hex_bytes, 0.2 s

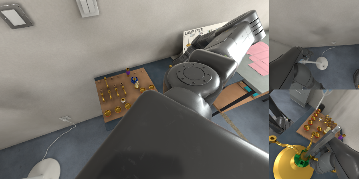R 297 586 509, 3 99 -11, -93 -1 -36, 0, tips 15 36 123, 16 57 124, 7 45 62, -10 43 56, -22 41 51. L -511 160 -9, 21 97 -15, 79 -26 -56, 96, tips 15 12 123, 21 -106 124, 4 -106 125, -13 -107 122, -28 -104 102. Base. Head -55 57. Camera 702, 0 84 54, 100 0 0

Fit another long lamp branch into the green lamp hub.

7FE80180D800800800FFF7DD7198607D48EB86E800800800800800800800800800800800800800800800000800800800800800800800800800800800800800800800800800800800800
